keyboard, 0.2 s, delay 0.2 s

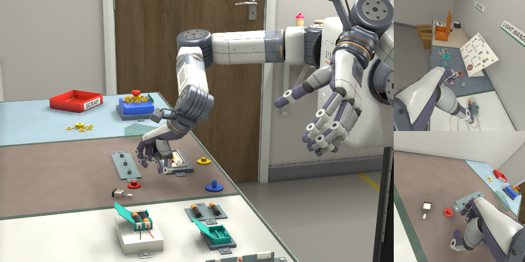R -107 612 1523, -10 99 -10, -72 0 69, 25, tips 16 19 106, 17 75 107, 6 44 74, -10 40 66, -21 39 60. L 155 302 972, -77 63 -8, -28 -21 94, 96, tips 15 12 123, 21 -106 124, 4 -106 125, -13 -107 122, -28 -104 102. Base. Camera 652, 0 31 95, 100 -1 0

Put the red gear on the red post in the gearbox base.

R> a17 f6 s6 q6 x1
